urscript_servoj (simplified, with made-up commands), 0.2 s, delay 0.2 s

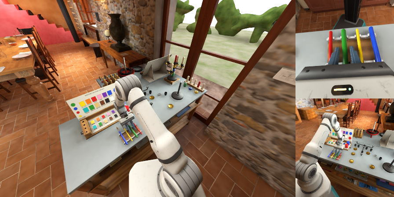R joints -29 54 95 0 76 0, 419 201 28, -61 -35 -71, -49 87 -1, 30. Torso joints 448. Base. Camera 6 138 745, 72 -11 -68, -15 -99 0
servoj([-0.5134, 0.9386, 1.6610, -0.0062, 1.3230, 0.0080])
rq_move(187)
set_torso([0.448])
set_base([0.000, 0.000, 0.0000])

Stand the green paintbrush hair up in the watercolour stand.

servoj([-0.5147, 0.9396, 1.6600, -0.0074, 1.3227, 0.0072])
rq_move(255)
set_base([0.000, 0.000, -0.0001])
